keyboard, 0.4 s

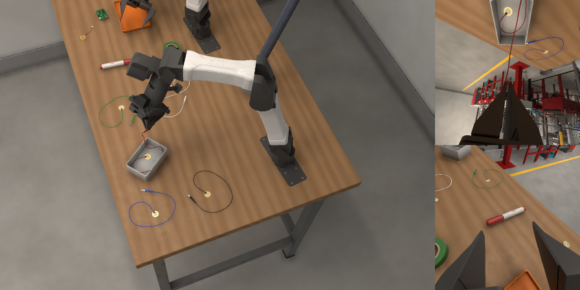R -261 1320 1229, -34 46 -82, -91 -36 18, 75. L -163 1242 754, -41 77 -48, 73 -3 -68, 4. Camera 1434, 3 87 49, 100 -3 0

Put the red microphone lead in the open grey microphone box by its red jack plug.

L> a3 f32 s1 i3 q4 l2 x4
